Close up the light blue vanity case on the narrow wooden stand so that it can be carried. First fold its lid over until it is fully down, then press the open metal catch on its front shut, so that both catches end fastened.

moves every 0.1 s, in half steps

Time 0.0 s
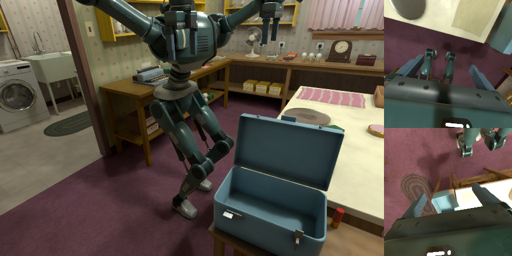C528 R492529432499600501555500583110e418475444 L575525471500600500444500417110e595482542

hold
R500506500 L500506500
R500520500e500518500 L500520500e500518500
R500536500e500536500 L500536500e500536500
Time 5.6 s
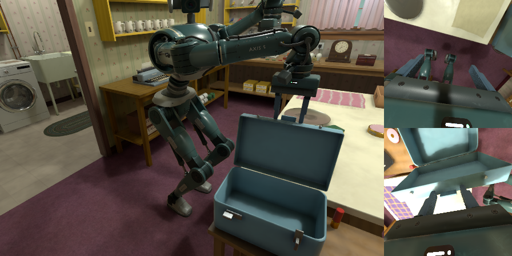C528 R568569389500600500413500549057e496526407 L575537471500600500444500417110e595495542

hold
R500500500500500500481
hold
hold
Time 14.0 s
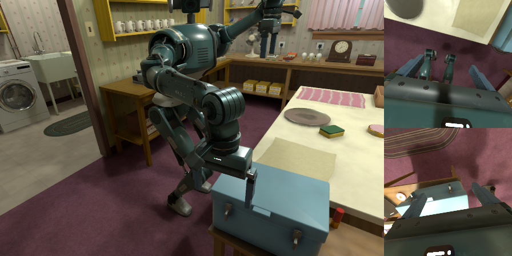C528 R515591339502600499413502550110e474535403 L575537471500600500444500417110e595495542

hold
hold
hold
hold
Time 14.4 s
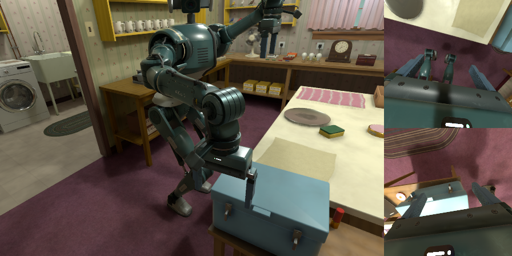C528 R515591339502600499413502550110e474535403 L575537471500600500444500417110e595495542

hold
hold
hold
hold
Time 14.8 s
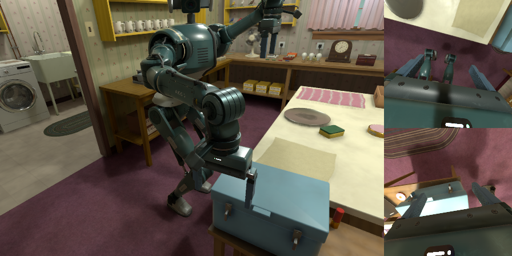C528 R515591339502600499413502550110e474535403 L575537471500600500444500417110e595495542

hold
hold
hold
hold
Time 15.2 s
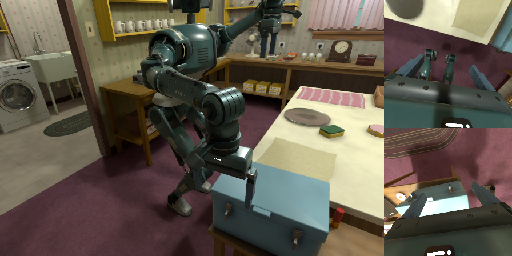C528 R515591339502600499413502550110e474535403 L575537471500600500444500417110e595495542

done
